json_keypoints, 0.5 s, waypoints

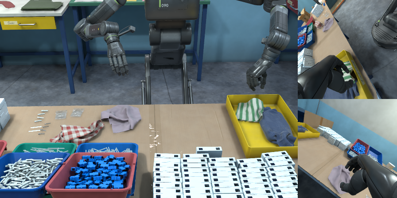R 465 -248 163, 31 22 -93, 93 12 34, 44, tips 14 18 124, 21 76 125, 4 76 125, -13 77 121, -28 79 109. L 538 338 103, 9 26 -96, -7 96 26, 11, tips 15 -28 124, 15 -65 125, 6 -43 74, -10 -40 66, -22 -39 60. Base. Camera 1726 -180 808, -85 3 -53, 4 100 -1
{"right": {"points": [428.7, -274.2, 274.2, 435.7, -251.9, 152.2, 495.3, -244.5, 173.6], "thumb": [14.5, 17.8, 124.4], "index": [21.0, 76.5, 125.2], "middle": [3.8, 76.5, 125.0], "ring": [-12.8, 77.0, 121.2], "little": [-27.8, 79.0, 109.4]}, "left": {"points": [526.5, 306.6, 218.0, 536.5, 353.1, 106.7, 538.8, 323.1, 98.8], "thumb": [15.3, -28.2, 124.3], "index": [15.3, -65.1, 124.9], "middle": [5.9, -43.4, 74.5], "ring": [-9.8, -40.2, 65.7], "little": [-21.7, -39.1, 59.6]}, "base": [0.0, 0.0, 0.000]}

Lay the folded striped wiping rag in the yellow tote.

{"right": {"points": [428.7, -274.2, 274.1, 435.7, -251.8, 152.2, 495.3, -244.4, 173.7], "thumb": [14.6, 17.6, 124.4], "index": [20.9, 76.5, 125.2], "middle": [3.9, 76.5, 125.0], "little": [-27.8, 79.2, 109.4]}, "left": {"points": [526.5, 297.7, 258.0, 530.9, 331.7, 142.0, 537.3, 301.7, 137.6], "thumb": [15.4, -28.0, 124.3], "index": [15.0, -65.7, 124.9], "middle": [5.8, -43.1, 73.7], "ring": [-9.9, -40.1, 65.7], "little": [-21.5, -39.1, 59.6]}, "base": [0.2, -0.2, 0.000]}
